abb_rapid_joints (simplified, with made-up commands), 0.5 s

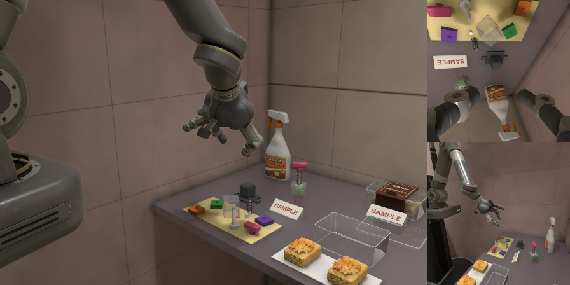R joints -6 21 -29 130 -78 -38 8, 596 -74 223, 57 22 -79, 5 95 31, 49, tips 0 -37 176, 30 125 157, 0 35 178, -30 125 157. Torso joints 771. Camera -133 -489 454, 81 53 -26, 54 -84 -2
MoveAbsJ [-6.3,21.2,-28.8,129.6,-78.5,-38.2,7.9], v10, fine, tool0;
g_MoveTo 48.7;
Set_thumb [0.0,-37.1,175.5];
Set_index [30.3,124.7,156.8];
Set_middle [0.0,34.9,178.0];
Set_ring [-30.3,124.7,156.8];
Set_torso [771.1];

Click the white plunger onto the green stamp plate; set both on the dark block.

MoveAbsJ [1.1,26.6,-25.5,127.3,-79.5,-47.0,61.0], v80, fine, tool0;
g_MoveTo 48.6;
Set_thumb [0.0,-36.8,175.1];
Set_index [30.3,124.9,156.6];
Set_middle [0.0,34.8,178.1];
Set_ring [-30.3,124.9,156.6];
